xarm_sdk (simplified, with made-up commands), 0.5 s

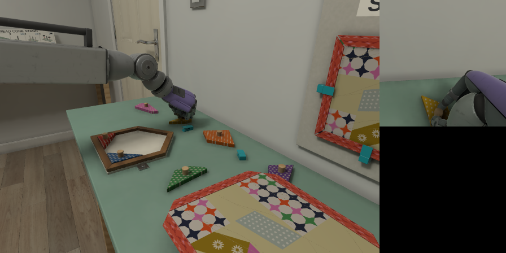R 829 303 25, 12 46 -88, 95 -31 -4, 0, tips 16 35 122, 16 61 122, 7 34 82, -8 30 74, -17 31 65. Base. Camera 619 -396 299, 29 87 -40, 95 -32 0
arm.set_servo_cartesian([828.7, 303.4, 24.8, -177.6, -28.3, 70.6])
arm.set_gripper_position(0)
arm.move_thumb(16.0, 35.2, 121.5)
arm.move_index(16.0, 60.6, 121.9)
arm.move_middle(6.8, 34.0, 81.7)
arm.move_ring(-8.3, 30.0, 74.1)
arm.move_little(-16.9, 30.9, 65.4)
base.move(0.0, 0.0, 0.0)

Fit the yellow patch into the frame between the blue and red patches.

arm.set_servo_cartesian([828.6, 304.2, 30.3, -177.7, -28.2, 70.6])
arm.set_gripper_position(4)
arm.move_thumb(14.9, 41.8, 119.6)
arm.move_index(16.9, 53.2, 120.0)
arm.move_middle(6.8, 31.8, 73.8)
arm.move_ring(-8.1, 28.0, 66.9)
arm.move_little(-16.4, 31.0, 59.8)
base.move(0.0, 0.1, 0.0)
